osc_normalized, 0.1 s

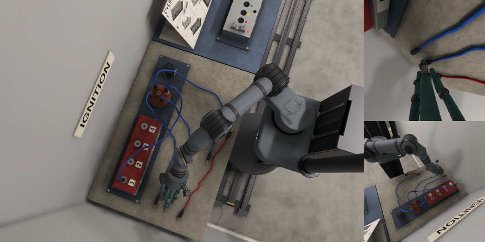R 430 495 894, 2 72 -70, -1 -70 -72, 30. Base. Camera 385 347 2286, 7 -16 -98, -95 -32 -2

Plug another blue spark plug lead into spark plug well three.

[-0.004, -0.006, -0.024, 0.031, 0.010, 0.001, 0.52, 0.000, 0.000, 0.000]
